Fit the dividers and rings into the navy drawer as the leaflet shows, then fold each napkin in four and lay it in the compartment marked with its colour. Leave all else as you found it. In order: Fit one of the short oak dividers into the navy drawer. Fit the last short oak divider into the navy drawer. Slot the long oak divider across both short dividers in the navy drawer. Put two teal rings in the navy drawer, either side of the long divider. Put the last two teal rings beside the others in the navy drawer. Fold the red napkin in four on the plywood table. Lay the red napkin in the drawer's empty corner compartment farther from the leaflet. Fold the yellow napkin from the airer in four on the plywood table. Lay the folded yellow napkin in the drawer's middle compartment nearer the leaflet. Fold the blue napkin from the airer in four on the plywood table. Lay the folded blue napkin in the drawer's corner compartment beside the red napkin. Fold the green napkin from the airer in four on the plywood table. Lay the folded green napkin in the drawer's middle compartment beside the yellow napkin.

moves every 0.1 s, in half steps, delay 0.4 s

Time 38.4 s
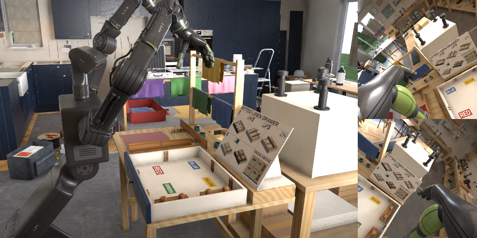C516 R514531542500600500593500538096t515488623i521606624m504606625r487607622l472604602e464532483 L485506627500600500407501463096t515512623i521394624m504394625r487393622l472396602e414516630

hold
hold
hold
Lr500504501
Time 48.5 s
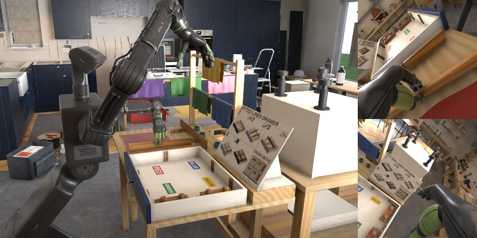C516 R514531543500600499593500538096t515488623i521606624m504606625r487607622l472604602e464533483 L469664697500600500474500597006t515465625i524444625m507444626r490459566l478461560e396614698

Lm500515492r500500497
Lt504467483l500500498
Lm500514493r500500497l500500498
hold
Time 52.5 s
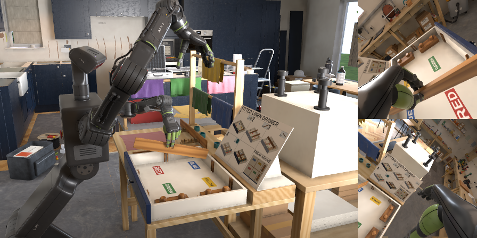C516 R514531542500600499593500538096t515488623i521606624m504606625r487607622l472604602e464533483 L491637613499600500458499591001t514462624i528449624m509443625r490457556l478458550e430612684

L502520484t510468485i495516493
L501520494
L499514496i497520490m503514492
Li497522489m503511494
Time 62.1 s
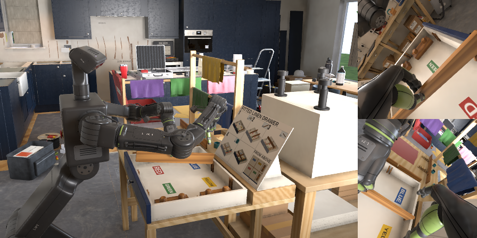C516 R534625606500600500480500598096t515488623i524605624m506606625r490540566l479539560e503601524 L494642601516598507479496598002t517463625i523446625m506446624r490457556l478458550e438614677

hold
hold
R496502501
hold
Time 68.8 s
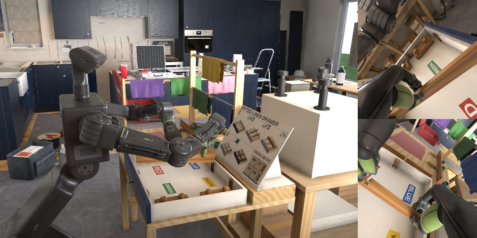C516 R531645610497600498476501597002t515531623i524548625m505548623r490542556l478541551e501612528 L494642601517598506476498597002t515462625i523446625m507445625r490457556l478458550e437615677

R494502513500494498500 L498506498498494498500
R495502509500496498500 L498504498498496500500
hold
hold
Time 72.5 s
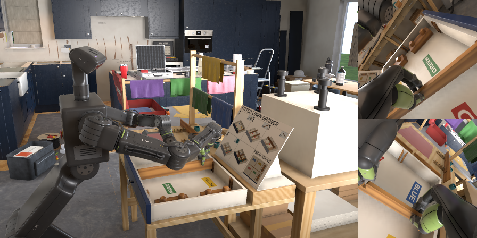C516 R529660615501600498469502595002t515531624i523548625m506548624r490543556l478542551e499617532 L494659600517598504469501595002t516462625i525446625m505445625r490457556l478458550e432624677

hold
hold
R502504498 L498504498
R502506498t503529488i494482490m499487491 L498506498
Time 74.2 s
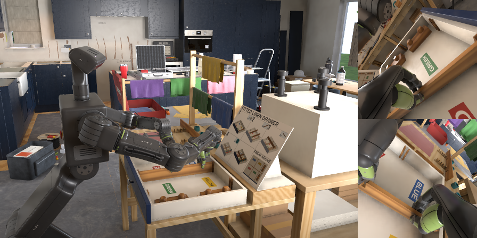C516 R529664615501600498469502595002t515531624i524548625m506548623r490543556l478542551e498619533 L494662600517598504469501595002t515463625i524446625m505446625r490457556l478458550e431625677

L498494498
R499494496
hold
Rt504529488i493481489m499487492
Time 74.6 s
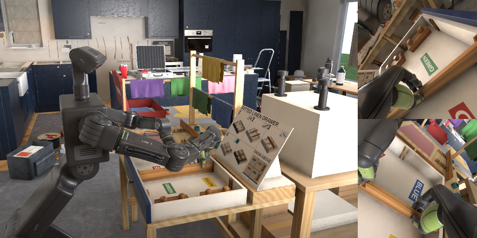C516 R529664615501600497469503595002t515531624i524548625m506548623r490543556l478542551e498619532 L494662600517599504469501595002t515463625i524446625m505445625r490457556l478458550e431625677

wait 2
R500502498 L498504498
R500506498 L498508498
R500508498 L498510498
R499510496 L498510498
R499510496 L498512498
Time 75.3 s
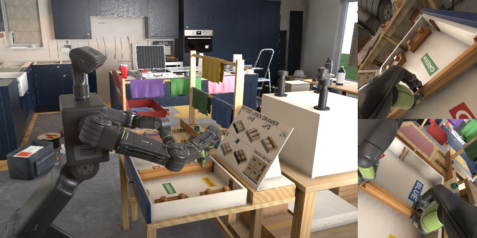C516 R529663615501600498469503595002t515531624i524548625m505548624r490543556l478542551e498619532 L494661600517598504469501595002t515463625i524446625m505445625r490457556l478458550e431625677

R499512496 L498514498
R500514498 L498516498
R502516498 L498518500
R501516496
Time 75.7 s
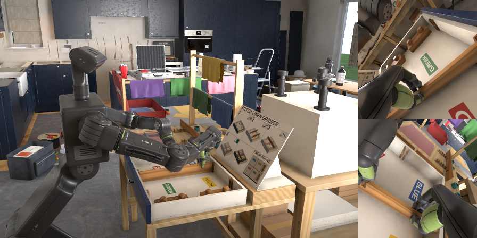C516 R529664615501600498469502595002t515531624i523548625m505548623r490543556l478542551e498619532 L494662600517598504469501595002t515463625i524446625m505446625r490457556l478458550e431625677

L498518500
hold
hold
hold
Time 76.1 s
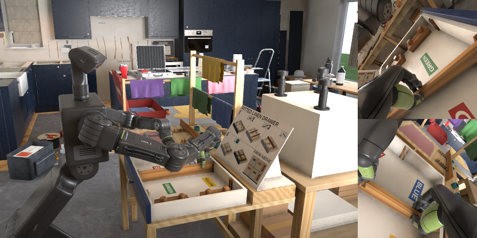C516 R529664615501600498469502595002t515531624i523547624m505548623r490543556l478542551e498619533 L494662600518598504469502595002t515463625i524447625m505446624r490457556l478458550e431625677

R499512496 L500514500
R499506496 L498508500
R501502496 L498504500t505468485i494522488m501507497
R501498496 L498500498
R499494496 L498498498
L500496498
R500494498
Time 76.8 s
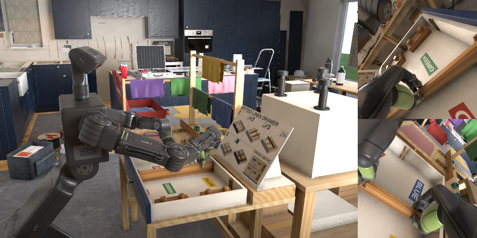C516 R529664615501600498469503595002t515531624i523548625m505548623r490543556l478542551e498619533 L494662600517598504469501595002t515463625i524447625m505446625r490457556l478458550e431625677

hold
hold
hold
R499500496 L498502498
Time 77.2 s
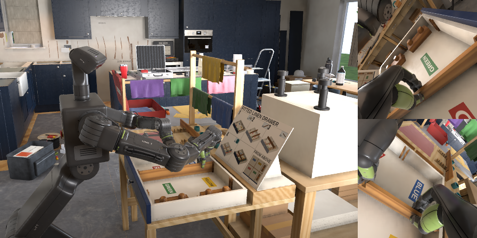C516 R529664615501600497469503595002t515531624i523548625m505548623r490543556l478542551e498619532 L494662600517599504469501595002t515463625i524446625m507446625r490457556l478458550e431625677

R499504496 L498506498
L498508498
R500506498
L498506498
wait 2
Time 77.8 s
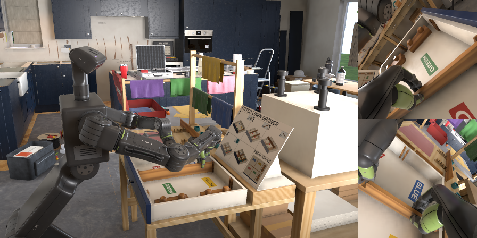C516 R529664615501600498469503595002t515531624i523548625m505548623r490543556l478542551e498619532 L494662600517598504469501595002t515463625i524446625m507446625r490457556l478458550e431625677

Rt502515495i497490495m500493496 Lt503483494i497512495m499504498
Rt499500500i500499500m500499500 Lt501500500i500501500m500501500
Rt500498500i500502500m500502500 Lt500502500i500498500m500498500
Rt500496500i499504500m500504500 L500506500t500504500i500496500m501496500
R499504496t500491500i500514499m499516501r500499502l500499501 Lt500509500i501490500m500489500r500501502l500501501
Rt500485500i501528500m500525501r500497503l501497503 Lt501515499i500483500m500484500r500504504l501502505
Rt500492501i500518500r500498506l500499504 L498500498t501511499i500486500r500501505l500501504
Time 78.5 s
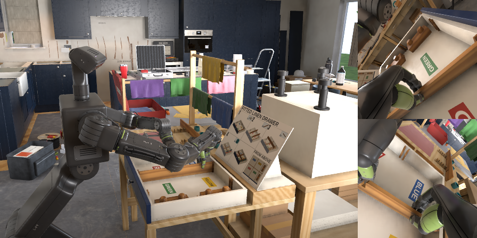C516 R530664615501600498469503595004t515529624i525549625m505549624r490543556l478542551e498619533 L494662600517598504469501595004t514465625i523446625m507445625r490457556l478458550e431625677

Rt500498500i499512500m501510500r500499504l501499503 Lr500501503l501502504
Rt500502500i499502500l501499505 Lt500501500i500498500r500499504l501501504
Rr500500502 Ll501501504
R498500500r500500502l500500504 Lr500499503
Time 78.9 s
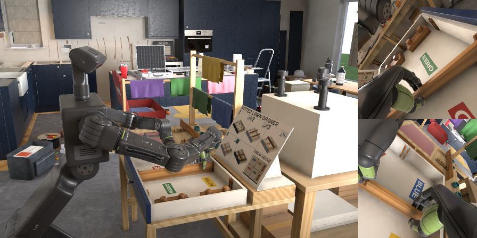C516 R530665614501600497469503595036t515518624i525569625m505569625r490541558l478540553e498619532 L494663600516599504469501595029t515476625i524432625m507432625r490459559l478460553e431625677

Rr500500502l500500502 Lr500500502l500500502
Rr500500502
Rr500500502 Lr500501501
Rr500500502 Lr500501501
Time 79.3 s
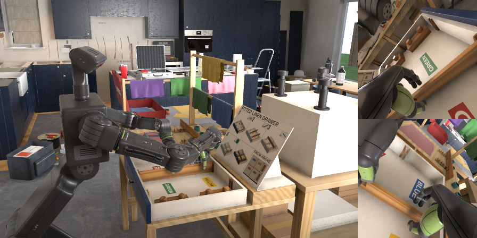C516 R530664614501600497469503595041t515519624i524574625m506574625r490540563l479539558e498619532 L494663600517599504469501595036t515479624i524428625m507428625r490459563l479461558e431625677

R498496500 L498496500
R498488500 L498488500
R498476500 L498476500
R498466498 L498468498
R496458501e510474497 L494460501501500504500
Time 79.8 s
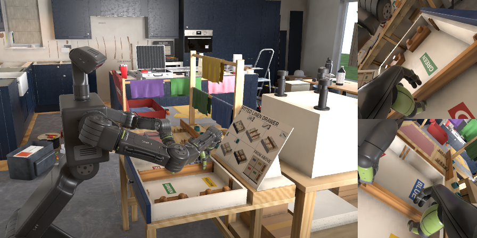C516 R530664615501600497469503595040t515519624i524574625m506574625r490540566l479539559e498619533 L494662600517599504469501595036t515479624i524428625m507428625r490459566l479461560e431625677

R490450503 L489452506499500508500
R487444506502500502500 L482448513497500510500
R481444509 L478448515496500515500
R483450508502500500500 L478456515496500515500
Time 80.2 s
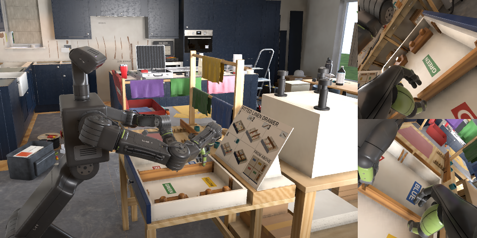C516 R529657615501600498469503595040t515519624i524574625m506574625r490540566l479539559e499616532 L494656600516599504469501595036t515479624i524428625m507428625r490459566l479461560e432622677

R485462508502500500500 L482466513496500513500
R489470506 L485474510497500510500
R489476506502500502500 L489478508497500508500
R492484503 L491486505499500506500
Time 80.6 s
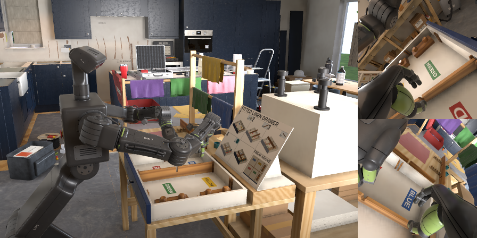C516 R526645617501600499469501595040t515519624i524574625m506574625r490540566l479539559e501611532 L489645603507600502469500595036t515479624i524428625m507428625r490459566l479461560e433617680

hold
L498500498
hold
hold
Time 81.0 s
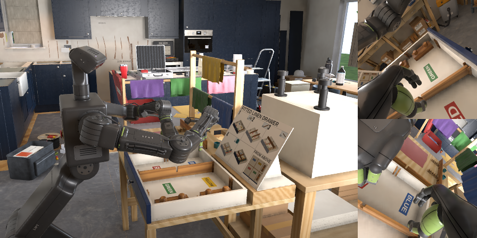C516 R524640618500600500469500595040t515519624i524574625m506574625r490540566l479539559e501610532 L486640605500600500469500595036t515479624i524428625m507428625r490459566l479461560e433615681

B501503500
B502513500
B505527500
B507541500
B509550500
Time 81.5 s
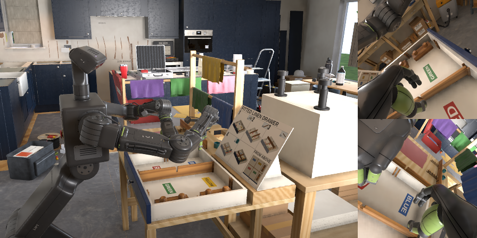C516 R524640618500600500469500595040t515519624i524574625m506574625r490540566l479539559e501609532 L486640605500600500469500595036t515479624i524428625m507428625r490459566l479461560e433614681

B510555500
R498500498 B511556500
B510553500
B508545500
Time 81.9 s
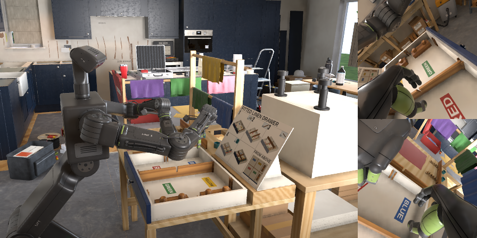C516 R522640630500600500469500595040t515519624i524574625m506574625r490540566l479539559e498610548 L484640618500600500469500595036t515479624i524428625m507428625r490459566l479461560e429614697

B506535500
B504522500
hold
hold
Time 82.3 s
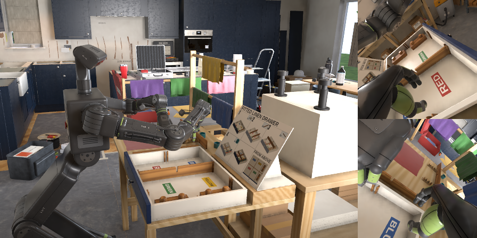C516 R516640657500600500469500595040t515519624i524574625m506574625r490540566l479539559e493609570 L478640644500600500469501595036t515479624i524428625m507428625r490459566l479461560e425614719

hold
hold
hold
hold
